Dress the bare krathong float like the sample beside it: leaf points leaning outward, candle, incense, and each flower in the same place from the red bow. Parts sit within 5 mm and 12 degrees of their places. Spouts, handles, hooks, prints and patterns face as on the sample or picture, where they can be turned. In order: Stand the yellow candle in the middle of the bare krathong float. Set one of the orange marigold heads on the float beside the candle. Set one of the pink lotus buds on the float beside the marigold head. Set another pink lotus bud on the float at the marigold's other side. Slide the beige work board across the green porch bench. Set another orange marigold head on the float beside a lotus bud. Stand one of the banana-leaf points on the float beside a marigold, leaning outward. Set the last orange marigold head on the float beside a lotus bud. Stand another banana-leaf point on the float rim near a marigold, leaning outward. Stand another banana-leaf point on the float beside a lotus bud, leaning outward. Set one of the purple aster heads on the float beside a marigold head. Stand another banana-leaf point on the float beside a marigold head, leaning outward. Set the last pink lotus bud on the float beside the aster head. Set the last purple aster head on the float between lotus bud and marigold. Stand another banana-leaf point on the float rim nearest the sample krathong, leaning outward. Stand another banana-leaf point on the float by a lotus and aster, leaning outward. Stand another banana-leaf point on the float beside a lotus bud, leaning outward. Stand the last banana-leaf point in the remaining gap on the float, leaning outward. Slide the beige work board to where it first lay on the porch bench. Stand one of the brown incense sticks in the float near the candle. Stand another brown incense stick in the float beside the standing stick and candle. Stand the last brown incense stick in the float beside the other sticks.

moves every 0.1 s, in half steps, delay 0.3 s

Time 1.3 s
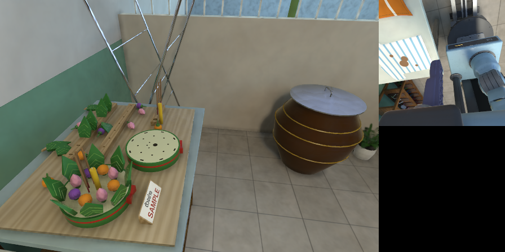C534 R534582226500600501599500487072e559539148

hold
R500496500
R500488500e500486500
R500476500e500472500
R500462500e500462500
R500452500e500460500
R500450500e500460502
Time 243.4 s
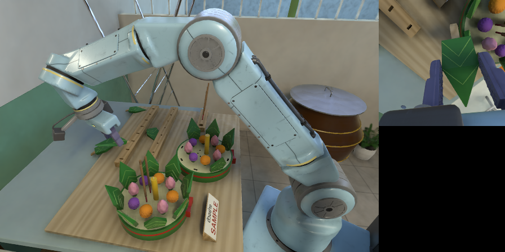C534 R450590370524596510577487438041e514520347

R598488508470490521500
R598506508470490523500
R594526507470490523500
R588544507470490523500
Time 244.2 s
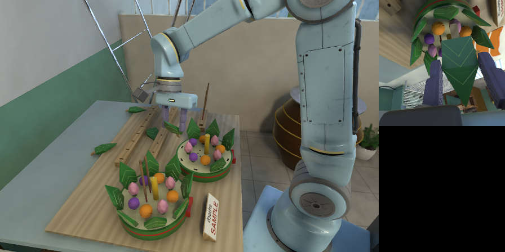C534 R490586373493594466590491457041e555501351

R516570502487496513500
R508552499
R502528498
R500508500
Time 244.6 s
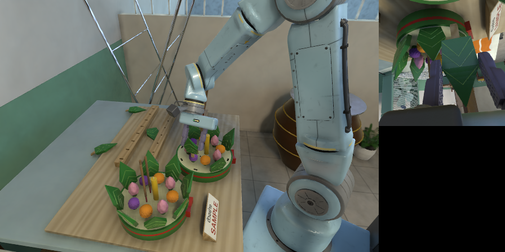C534 R500603374480584449593500463041e553503360

hold
hold
hold
hold
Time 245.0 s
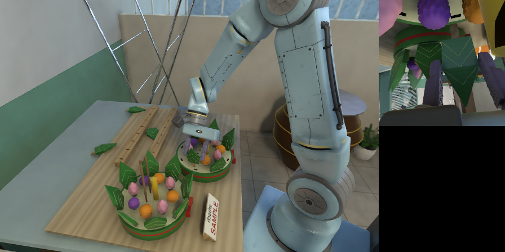C534 R501610373478582447593501463041e549505364

R502502498500496502500
R504506496502494502500
R504508496
R500508498500498500500
R500508500
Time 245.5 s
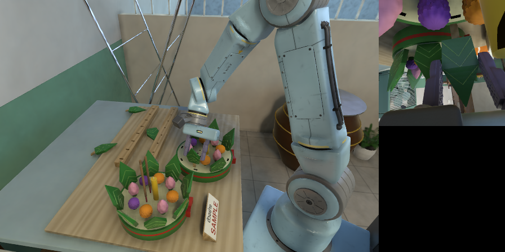C534 R502611373478582447594502465041e549505364

R500508500
R502510500
R500510500
hold
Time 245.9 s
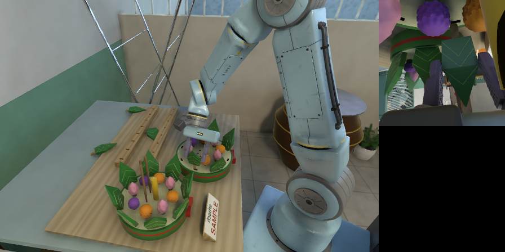C534 R502612373479582447594502466041e549506365

hold
hold
R500508500
R500512500
R498512502
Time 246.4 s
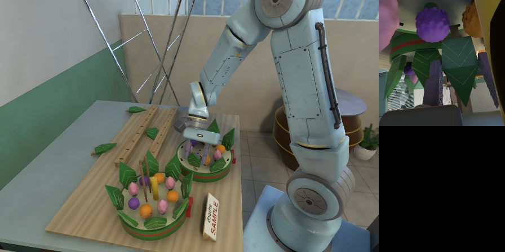C534 R502614373479582447594502466041e548506366

R498510502502500500516
R496508504
R492504503
hold
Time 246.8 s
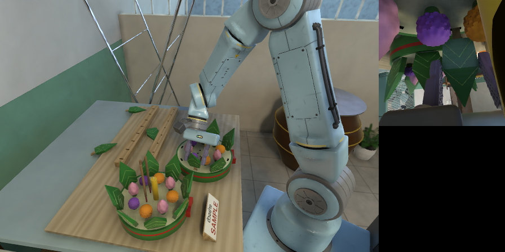C534 R502615373479582446594501466042e547507367

hold
hold
hold
hold
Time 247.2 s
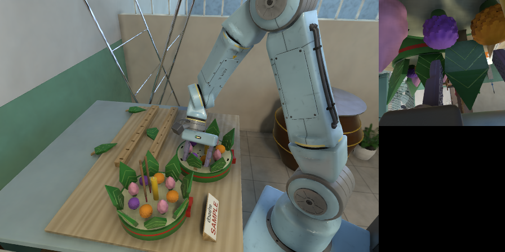C534 R501616373479582447594502466058e546508367

R498500502
R496496504
R501482512
R508468521
R510464521510498499500
R507466511523494494500
R508466499533492491500
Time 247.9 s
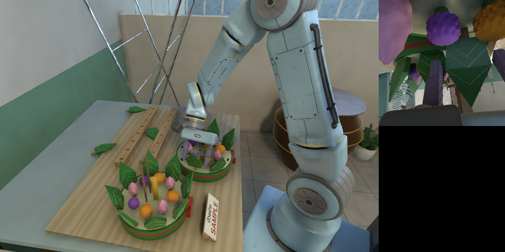C534 R501614375479582447594502466058e547507367

R509466489541490488500
R512468481546488486500
R510470479546488484500
R510472477544488484500
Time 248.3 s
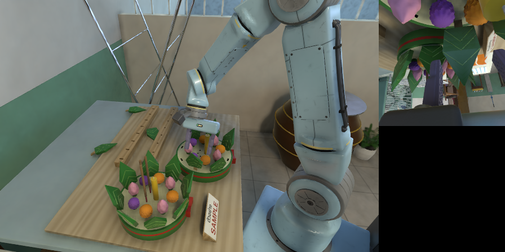C534 R503606377484590460595503470058e553503358

R511472475544488484500
R511476473542488482500
R509484475538490484500
R506502480529492489500
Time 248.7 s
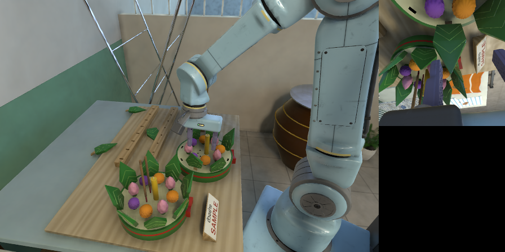C534 R505599373497600491598501480058e562498345

R505514488517496494500
R502514496506498497500
R500506500502500498500
R500500500
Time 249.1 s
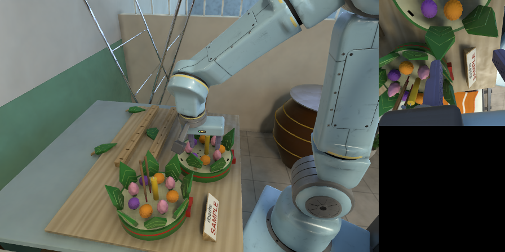C534 R507596367507598519599495487058e566497339

hold
R500502500
R498510500
R496518498
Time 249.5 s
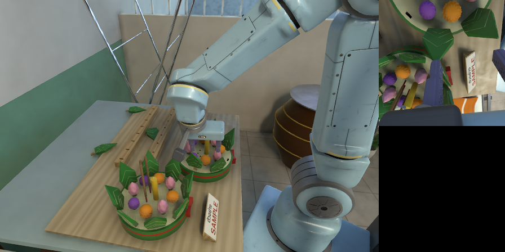C534 R507598367509597522599494487058e565498339

R498520498
R500520500
R502520500
R504524502
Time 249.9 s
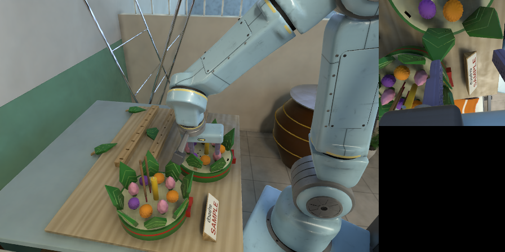C534 R506600366509597522599494487058e563498340

R506526503
R506526503
hold
R504512504
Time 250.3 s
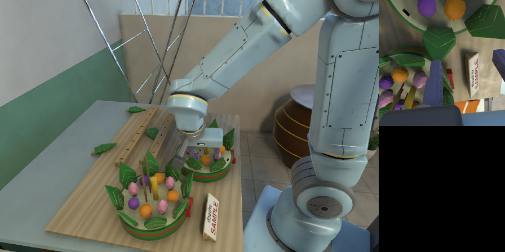C534 R506603366508597522599495488058e561498340

hold
hold
R502492504
R499476508500502500500
R480470518495508506500
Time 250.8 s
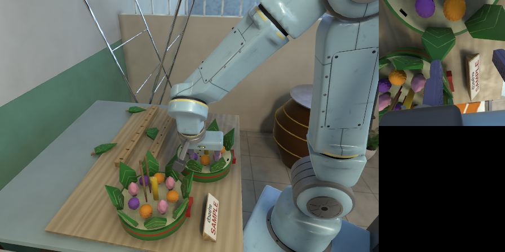C534 R507605366508597522599495488058e559499341

R457478530491514513500
R433496546486520521500
R420510554481524526504
R412522560477528528500
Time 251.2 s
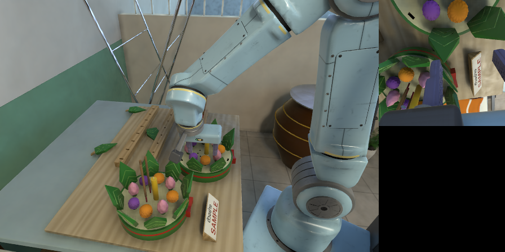C534 R504601369506598520599497484058e561498341

R412526560477528528500
R414526558477528526500
R414528556475528526500
R412530558471528525500
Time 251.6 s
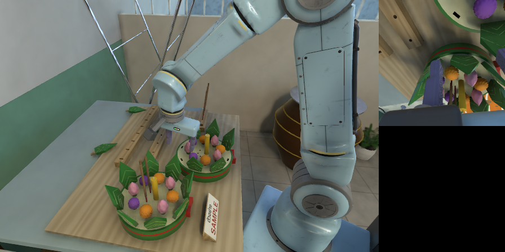C534 R486603381490599505593511464062e551501348

R414530558472526523500e459548588
R414530556470526521500
R414530556470526521500
R414530554468526521500
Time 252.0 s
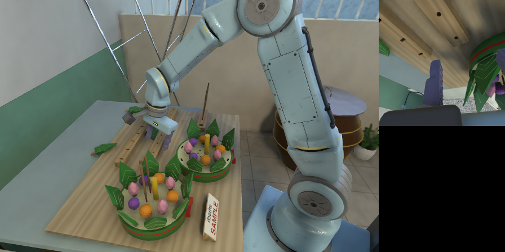C534 R467609393472595491580518443062e539509363

R414530554466524519500
R413532552466522519500
R411534548466522517500
R415534544464520515500
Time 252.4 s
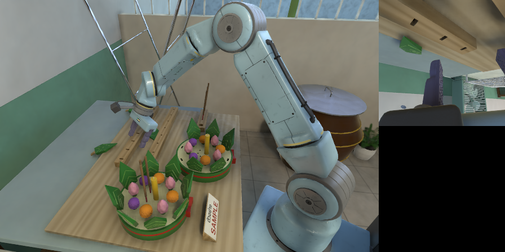C534 R449616405455586476565513425062e530522382

R418536536464518515500
R436534518475514512500
R456528502485508507500
R477514494492504503500
